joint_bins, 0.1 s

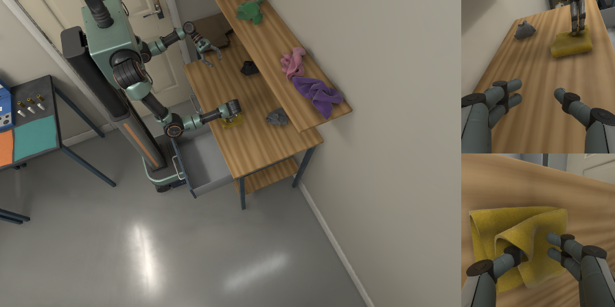R joints 9 16 85 46 -97 -94, 454 -228 847, -5 50 -86, -9 86 50, 23, tips 0 -21 145, 12 19 147, -12 20 146. L joints 2 3 103 52 -79 3, 509 79 960, 35 -74 -57, -92 -17 -34, 44, tips 0 31 145, 12 -30 147, -12 -30 146. Torso joints 807. Base. Camera 226 -1108 2148, 11 43 -90, 93 -36 -6

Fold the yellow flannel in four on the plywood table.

129 128 127 128 128 128 32 128 129 128 128 127 128 128 127 128 128 128 128 128 128 128 90 128 128 128 128 128 128 128 128 128 128 128 128 128
